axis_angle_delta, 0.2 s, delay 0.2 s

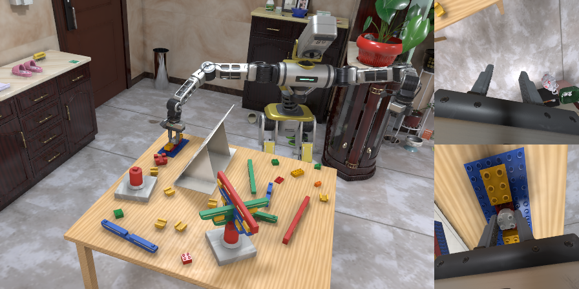R 213 -688 42, 0 0 -100, -41 -91 0, 30. L 501 300 327, 0 0 -100, -58 82 0, 48. Base. Camera 1803 -601 1011, -85 8 -52, 5 100 7

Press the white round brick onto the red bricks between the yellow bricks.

right position: 0.0 0.0 0.0; rotation: 0.94 0.33 0.13 0.1; gripper: 4.3
left position: 0.0 0.0 0.0
base: 0.0 0.0 0.0
